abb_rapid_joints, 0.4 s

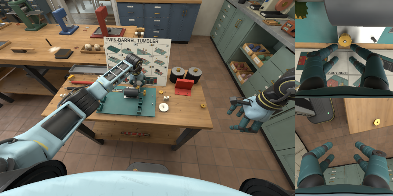R joints 94 95 -90 134 -88 93 -129, 333 -344 174, 0 0 -100, 98 -21 0, 52, tips 19 -34 131, 19 34 131, -19 34 131, -19 -34 131. L joints 59 10 -54 54 -140 81 124, 640 107 38, 26 0 -97, -1 100 0, 28, tips 19 23 131, 19 -22 131, -19 -22 131, -19 21 131. Torso joints 772. Base. Camera 128 2 582, 58 5 -81, 8 -100 0
T_ROB_R: MoveAbsJ [94.0,94.8,-90.4,133.9,-87.9,92.7,-129.0], vmax, fine, tool0;
T_ROB_R: g_MoveTo 52.1;
T_ROB_R: Set_thumb [18.6,-33.9,130.6];
T_ROB_R: Set_index [18.6,34.4,131.3];
T_ROB_R: Set_middle [-18.6,34.2,131.4];
T_ROB_R: Set_ring [-18.6,-33.8,131.2];
T_ROB_L: MoveAbsJ [59.2,9.5,-54.0,54.2,-140.3,80.7,124.4], vmax, fine, tool0;
T_ROB_L: g_MoveTo 27.9;
T_ROB_L: Set_thumb [18.7,22.5,131.1];
T_ROB_L: Set_index [18.6,-21.6,130.9];
T_ROB_L: Set_middle [-18.6,-22.2,130.8];
T_ROB_L: Set_ring [-18.6,21.3,130.7];
Set_torso [772.0];
Set_base [0.0,0.0,0.0];

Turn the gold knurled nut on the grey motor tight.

T_ROB_R: MoveAbsJ [94.0,95.0,-90.5,133.9,-87.9,92.6,-129.2], vmax, fine, tool0;
T_ROB_R: g_MoveTo 52.4;
T_ROB_R: Set_thumb [18.6,-33.5,130.1];
T_ROB_R: Set_index [18.6,34.4,130.9];
T_ROB_R: Set_middle [-18.6,34.1,131.4];
T_ROB_R: Set_ring [-18.6,-33.7,130.7];
T_ROB_L: MoveAbsJ [53.5,14.1,-53.1,68.5,-142.6,85.5,129.9], vmax, fine, tool0;
T_ROB_L: g_MoveTo 27.3;
T_ROB_L: Set_thumb [18.6,21.9,130.8];
T_ROB_L: Set_index [18.6,-21.8,130.7];
T_ROB_L: Set_middle [-18.6,-21.5,130.6];
T_ROB_L: Set_ring [-18.6,21.6,130.5];
Set_base [0.2,-0.1,0.0];
